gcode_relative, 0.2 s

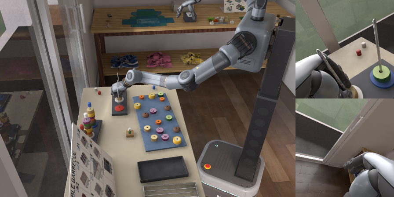R 537 -272 395, 0 0 -100, 100 0 0, 96, tips 17 -13 122, 29 106 123, 6 107 125, -18 107 121. L 731 339 62, 13 -23 -97, -90 -44 -2, 1, tips 18 -38 122, 24 -57 123, 6 -55 121, -13 -40 60. Base. Camera -119 1554 1121, 37 -71 -60, -89 -46 -1

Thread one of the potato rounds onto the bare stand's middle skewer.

T2 G91 G1 X0.1 Y0.0 Z-1.0 A0.0 B0.0 C0.0 S6.6
T2 M100 (thumb) -0.5 2.8 0.9
T2 M100 (index) -0.4 -1.2 0.7
T2 M100 (middle) 0.0 -1.2 0.6
T2 M100 (ring) 0.0 -1.0 0.2
